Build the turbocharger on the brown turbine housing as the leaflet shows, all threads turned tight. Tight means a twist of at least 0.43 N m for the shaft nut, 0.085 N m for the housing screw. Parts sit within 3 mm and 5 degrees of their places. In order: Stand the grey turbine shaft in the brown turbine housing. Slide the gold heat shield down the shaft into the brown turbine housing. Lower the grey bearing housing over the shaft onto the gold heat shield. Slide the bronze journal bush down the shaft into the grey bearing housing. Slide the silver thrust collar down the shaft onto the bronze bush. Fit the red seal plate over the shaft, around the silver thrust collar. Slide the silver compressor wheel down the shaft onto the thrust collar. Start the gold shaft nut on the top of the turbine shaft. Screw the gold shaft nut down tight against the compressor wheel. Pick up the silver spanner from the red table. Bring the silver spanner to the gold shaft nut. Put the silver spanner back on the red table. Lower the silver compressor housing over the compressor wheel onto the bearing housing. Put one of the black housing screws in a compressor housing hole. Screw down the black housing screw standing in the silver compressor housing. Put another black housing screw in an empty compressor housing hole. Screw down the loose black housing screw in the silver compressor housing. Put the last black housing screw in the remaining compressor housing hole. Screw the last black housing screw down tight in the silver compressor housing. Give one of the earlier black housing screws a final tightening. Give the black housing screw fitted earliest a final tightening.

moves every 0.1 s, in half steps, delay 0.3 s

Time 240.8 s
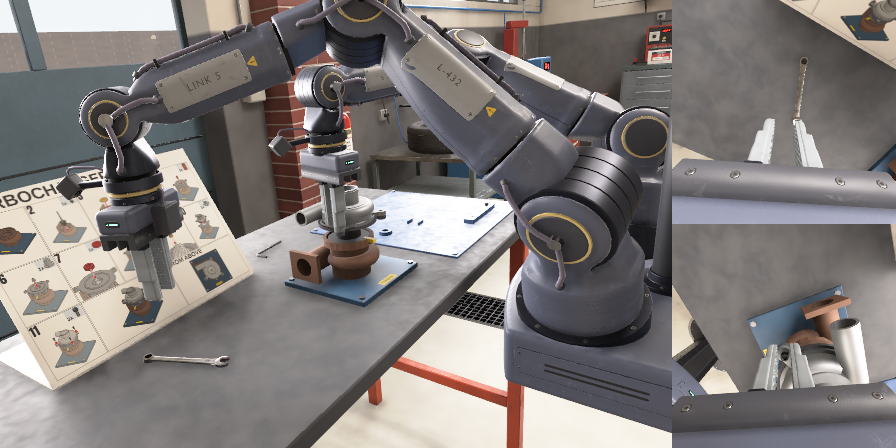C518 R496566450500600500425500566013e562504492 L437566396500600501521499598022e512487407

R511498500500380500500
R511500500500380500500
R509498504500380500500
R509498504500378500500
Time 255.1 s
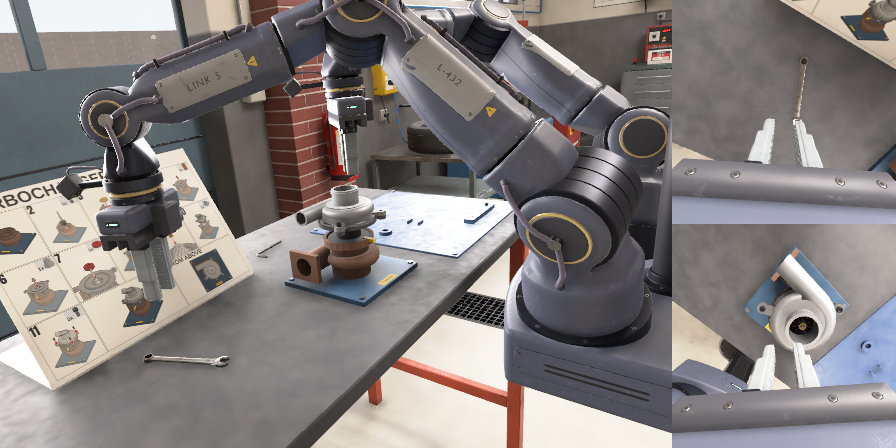C518 R509546465500600500472500596020e581490503 L437566396500600501521499598022e512487407

R583524582501436498500
R581524581501438498500
R580524583500438500500
R580524583500438500500
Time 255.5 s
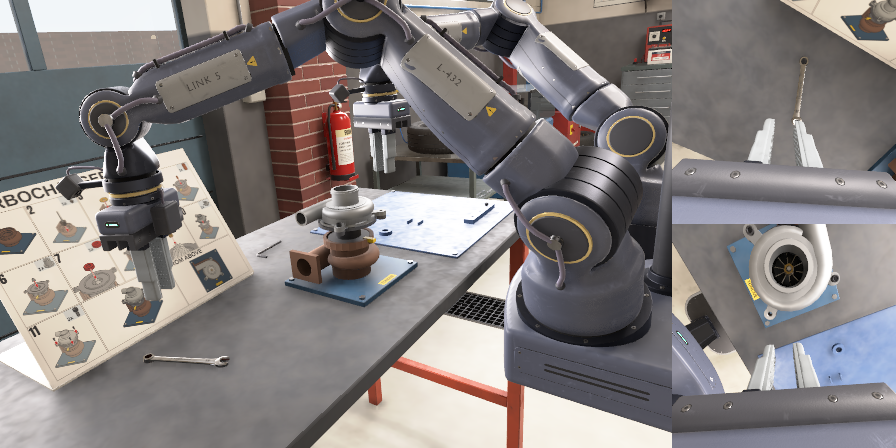C518 R525552481499600500434500575020e598490518 L437566396500600501521499598022e512487407

R583524582500436500500e592516539
R580524579500436500500e590520533
R583526582501436498500e591522527
R582524584501438498500
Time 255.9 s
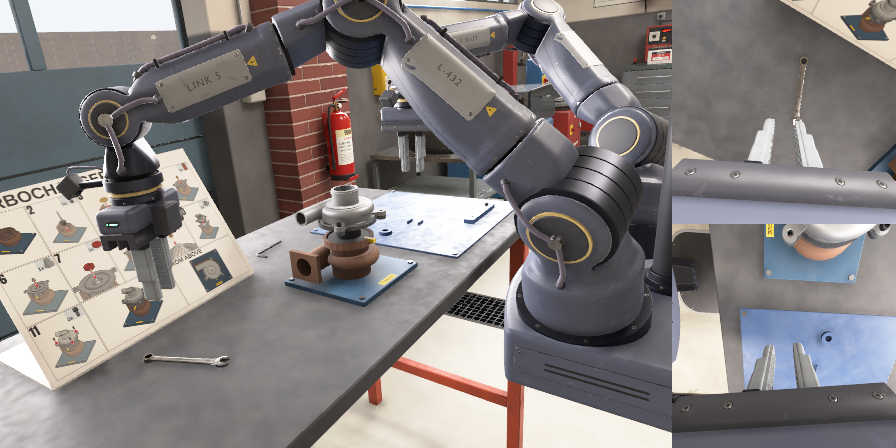C518 R541557498500600500408500539020e617491526 L437566396500600501521499598022e512487407

R581524581501438498500
R579524581500438500500
R579526581500436500500
R581526581500436500500
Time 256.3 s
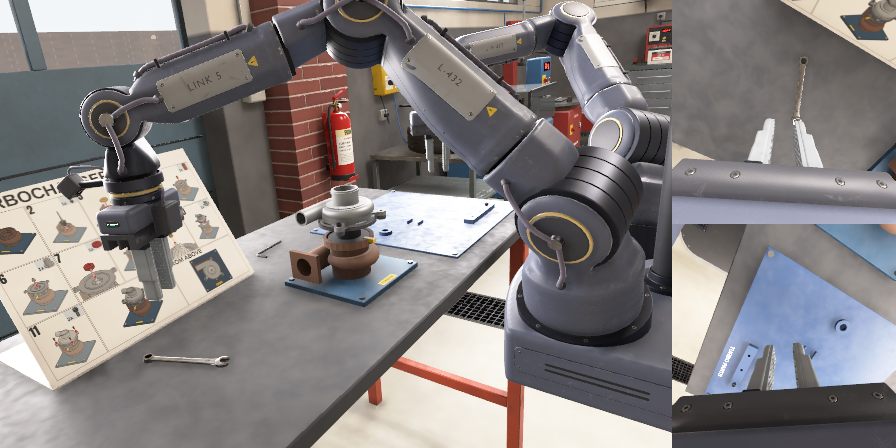C518 R557562515500600500400500496020e636495530 L437566396500600501521499598022e512487407

R581526581503438499500
R578530578503440499500e569548505
R573542574500442500500e562556507
R560564560500452500500e548558509
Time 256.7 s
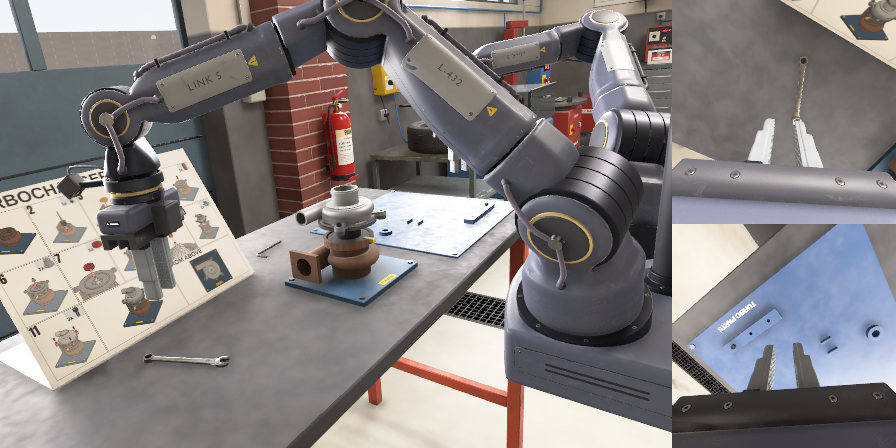C518 R573567532500600499412499453020e653502531 L437566396500600501521499598022e512487407

R543580542501466498500
R523576523503480499500
R510562508
R503534499
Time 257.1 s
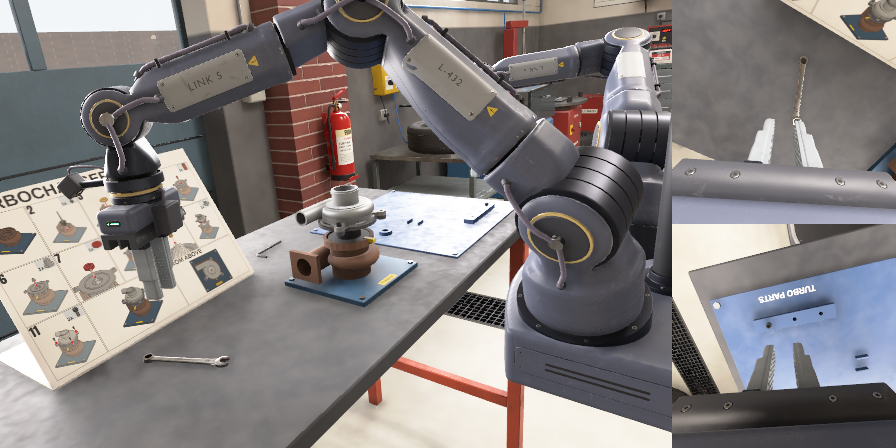C518 R586578546500600499434499425020e664513533 L437566396500600501521499598022e512487407

R501510498500498500500
hold
R501498498500500500500
R501500498
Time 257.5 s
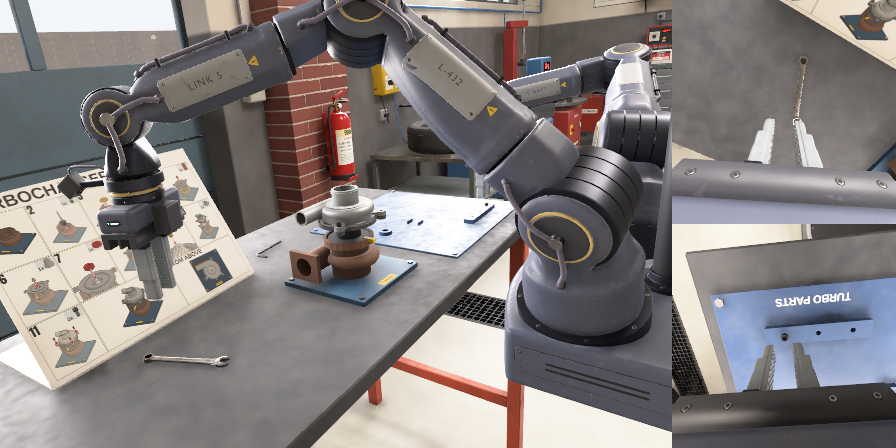C518 R588589548500600500439500421020e665517534 L437566396500600501521499598022e512487407

R502508496
R502518494
R502522494
R502522496
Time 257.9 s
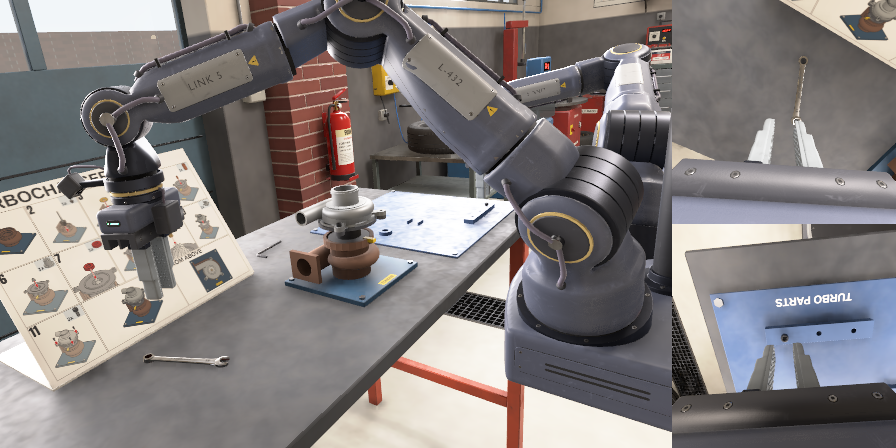C518 R588589548500600500439500420020e664518534 L437566396500600501521499598022e512487407

R501514498
R501506498
R501500498
R501500498500500500480
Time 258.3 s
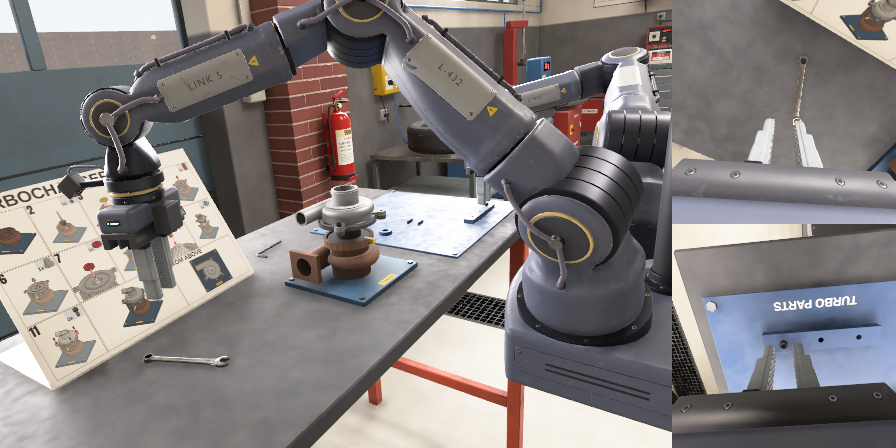C518 R588594547500600500440500420020e664520535 L437566396500600501521499598022e512487407

hold
hold
hold
hold
hold
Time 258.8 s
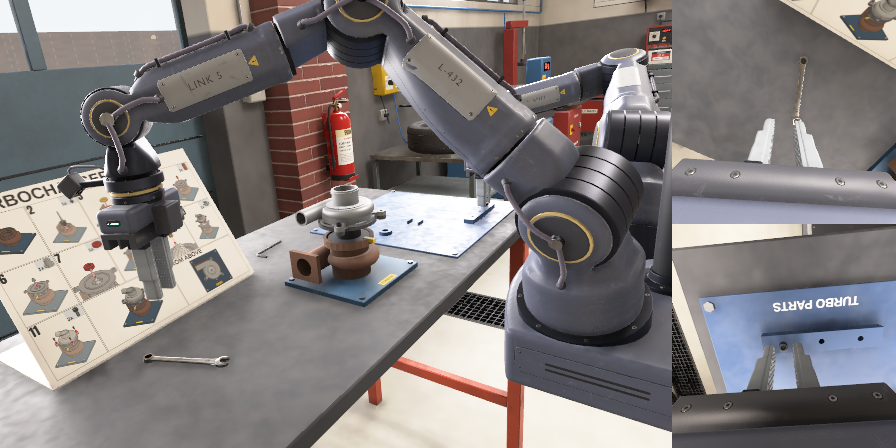C518 R588594547500600500440500420020e664520535 L437566396500600501521499598022e512487407

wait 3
R501498498
R499498497
R500498496
hold
hold
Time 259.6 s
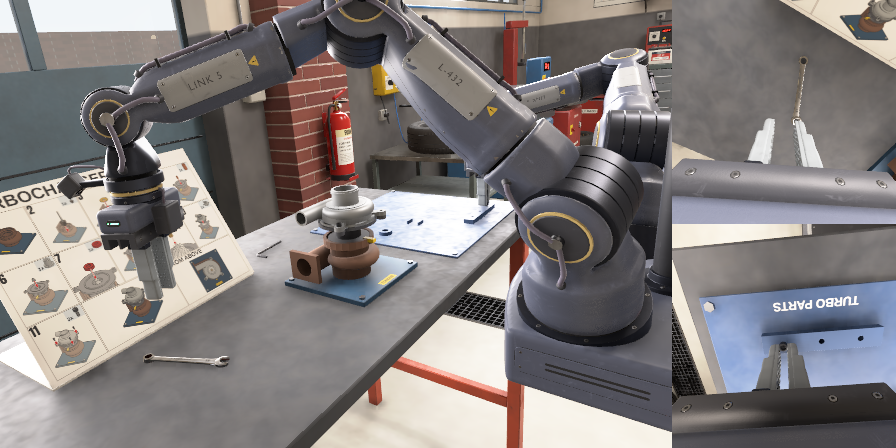C518 R588594547500600500439500420008e664520535 L437566396500600501521499598022e512487407

hold
R499470497
R493442491500504500500e499476493
R472430469500518500500
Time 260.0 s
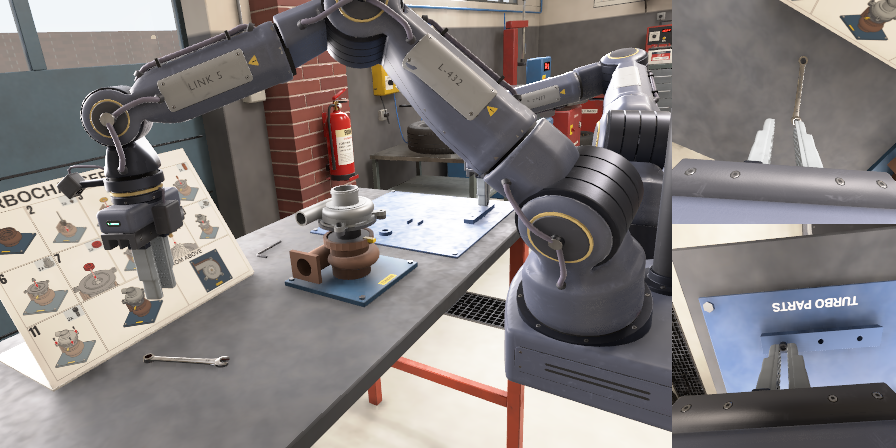C518 R588594547500600500440500420008e664520535 L437566396500600501521499598022e512487407

R452438443500530500500
R435448427500540500500
R429456421500542500500
R428462418499544502500
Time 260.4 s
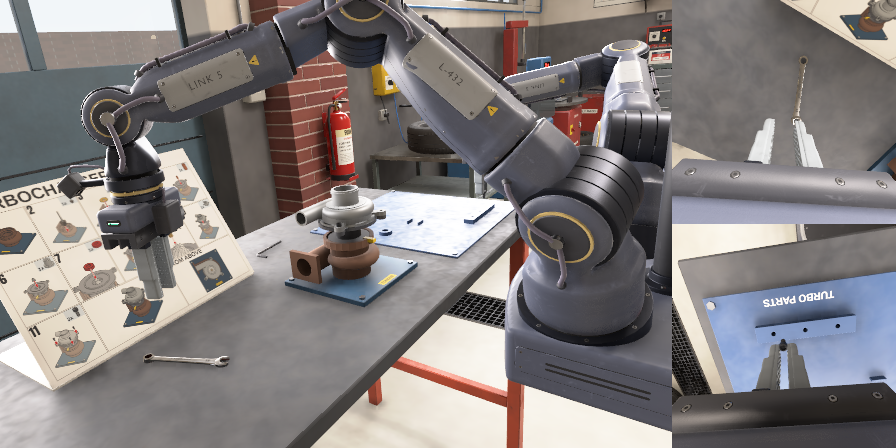C518 R583582542500600500431500428008e660513534 L437566396500600501521499598022e512487407

R426462417499546502500
R428462418499546502500e415474501
R426460417500546500500
R427462420498546499500
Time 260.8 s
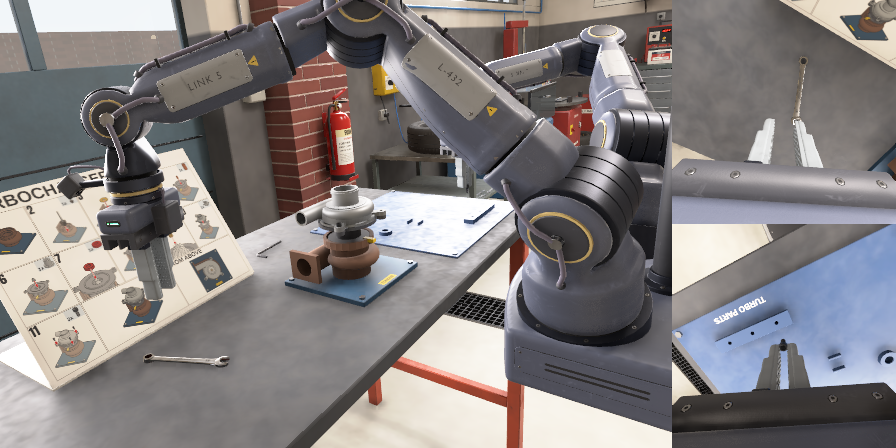C518 R568574526500600500412500452008e645505535 L437566396500600501521499598022e512487407

R427462420499546502500
R429462421499544502500
R428460418499544502500
R428462418500546500500
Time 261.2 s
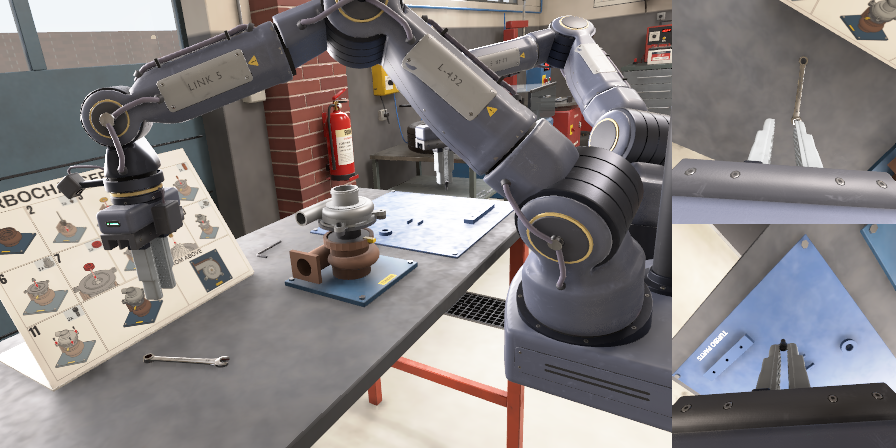C518 R553567509501600500402501482008e627499533 L437566396500600501521499598022e512487407

R427462420500546500500e405490467
R427462420499546502500
R429464421499544502500
R430462419499544502500
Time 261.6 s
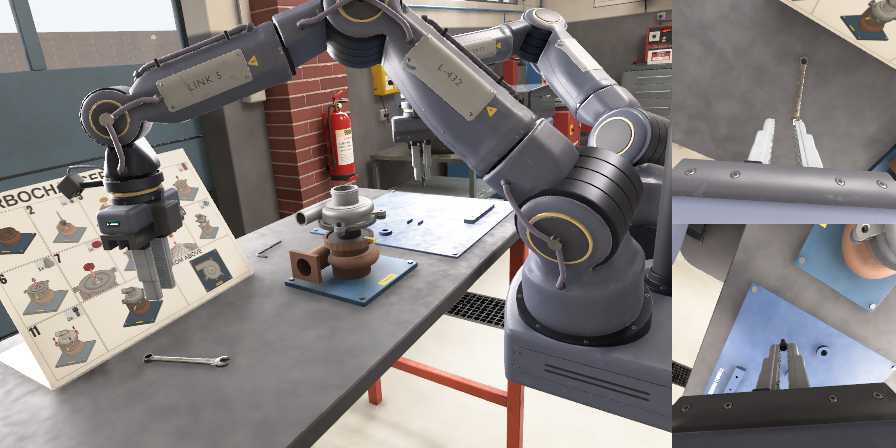C518 R538559493501600500401501514008e608495527 L437566396500600501521499598022e512487407

R432468424500542500500
R445496436500536500500
R462528456499524502500
R482548480499512502500
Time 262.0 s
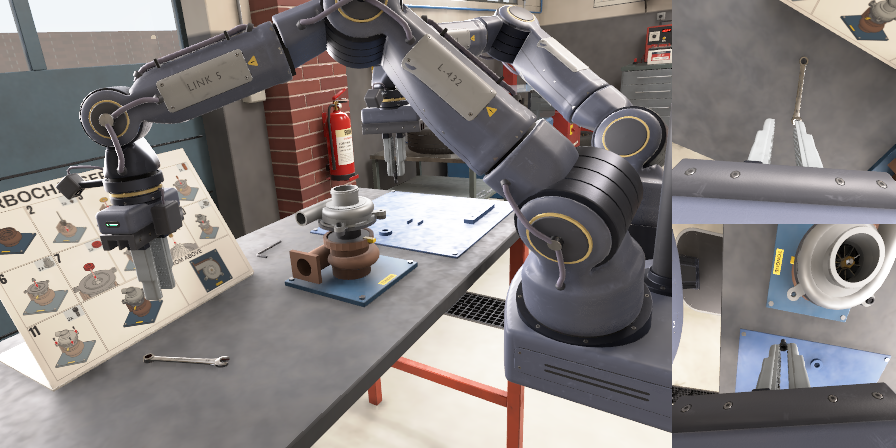C518 R523552476501600500410501544008e590493516 L437566396500600501521499598022e512487407

R496550494
R503532499
hold
R504500502
